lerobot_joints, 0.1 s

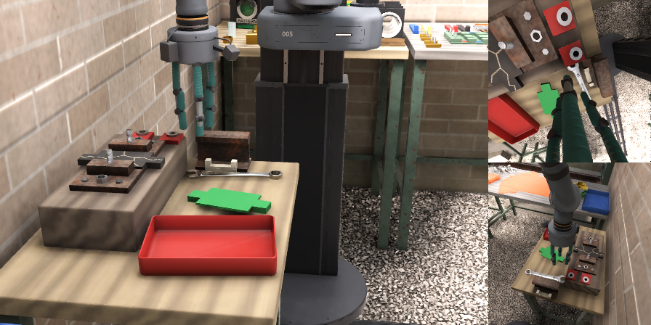R joints -17 65 37 121 -8 26 16, 419 -190 133, -1 0 -100, -94 -35 1, 50. Torso joints 804. Base. Camera 1583 81 521, -92 -14 -37, -14 99 -1
{"j1.pos": -17.0, "j2.pos": 65.1, "j3.pos": 36.7, "j4.pos": 121.3, "j5.pos": -7.9, "j6.pos": 26.2, "j7.pos": 15.7, "grip.pos": 39, "t1.pos": 804.4, "forward.pos": 0.0, "left.pos": 0.0, "turn_left.pos": 0.0}

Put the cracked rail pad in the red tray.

{"j1.pos": -15.5, "j2.pos": 59.4, "j3.pos": 40.2, "j4.pos": 108.2, "j5.pos": -10.1, "j6.pos": 37.0, "j7.pos": 38.7, "grip.pos": 39, "t1.pos": 804.4, "forward.pos": 0.0, "left.pos": -0.1, "turn_left.pos": 0.0}
